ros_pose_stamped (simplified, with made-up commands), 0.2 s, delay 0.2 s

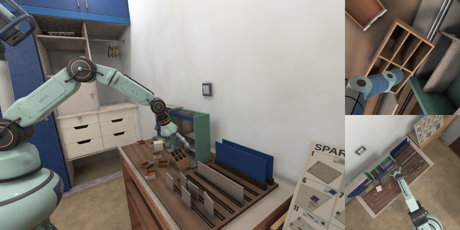R 654 -162 128, 33 -4 -94, 93 -17 33, 106, tips 0 -8 147, 76 44 144, -76 44 144. Base. Camera 249 -850 476, 49 85 -21, 85 -51 -8
pose: {position: {x: 0.6541, y: -0.1616, z: 0.1285}, orientation: {x: 0.757, y: 0.632, z: 0.116, w: 0.120}}
gripper: {position: 0.1059}
thumb: {thumb_x: 0.0000, thumb_y: -0.0078, thumb_z: 0.1465}
index: {index_x: 0.0761, index_y: 0.0435, index_z: 0.1437}
middle: {middle_x: -0.0758, middle_y: 0.0437, middle_z: 0.1440}
base: {forward: 0.0000, left: 0.0000, turn_left: 0.000}

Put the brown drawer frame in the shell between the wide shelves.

pose: {position: {x: 0.6517, y: -0.1662, z: 0.1211}, orientation: {x: 0.772, y: 0.635, z: 0.009, w: -0.029}}
gripper: {position: 0.1066}
thumb: {thumb_x: 0.0000, thumb_y: -0.0083, thumb_z: 0.1462}
index: {index_x: 0.0766, index_y: 0.0437, index_z: 0.1435}
middle: {middle_x: -0.0763, middle_y: 0.0438, middle_z: 0.1438}
base: {forward: 0.0001, left: -0.0001, turn_left: 0.000}
